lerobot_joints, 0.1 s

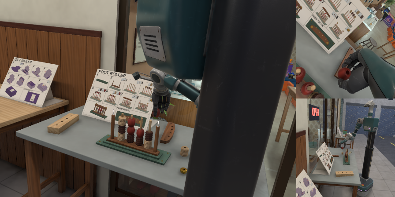R joints 10 19 -29 113 -11 -93 59, 489 -134 172, 1 0 -100, 87 -50 1, 29, tips 15 23 124, 21 67 126, 4 68 126, -13 61 122, -28 63 109. Torso joints 884. Base. Camera -362 271 504, 88 -38 -28, -36 -93 9
{"j1.pos": 10.3, "j2.pos": 18.6, "j3.pos": -29.0, "j4.pos": 112.5, "j5.pos": -11.2, "j6.pos": -92.9, "j7.pos": 58.6, "grip.pos": 31, "thumb_x.pos": 14.8, "thumb_y.pos": 23.0, "thumb_z.pos": 124.1, "index_x.pos": 21.4, "index_y.pos": 67.2, "index_z.pos": 125.9, "middle_x.pos": 3.6, "middle_y.pos": 67.6, "middle_z.pos": 125.7, "ring_x.pos": -12.7, "ring_y.pos": 60.9, "ring_z.pos": 121.8, "little_x.pos": -28.0, "little_y.pos": 63.2, "little_z.pos": 109.1, "t1.pos": 884.3, "forward.pos": 0.0, "left.pos": 0.0, "turn_left.pos": 0.0}

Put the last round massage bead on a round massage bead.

{"j1.pos": 12.5, "j2.pos": 12.8, "j3.pos": -34.9, "j4.pos": 114.5, "j5.pos": -16.4, "j6.pos": -100.4, "j7.pos": 60.2, "grip.pos": 15, "thumb_x.pos": 15.8, "thumb_y.pos": 31.8, "thumb_z.pos": 122.2, "index_x.pos": 20.4, "index_y.pos": 62.8, "index_z.pos": 124.5, "middle_x.pos": 4.6, "middle_y.pos": 64.6, "middle_z.pos": 124.7, "ring_x.pos": -12.7, "ring_y.pos": 60.9, "ring_z.pos": 121.8, "little_x.pos": -27.9, "little_y.pos": 63.1, "little_z.pos": 109.1, "t1.pos": 883.6, "forward.pos": 0.1, "left.pos": 0.1, "turn_left.pos": 0.0}
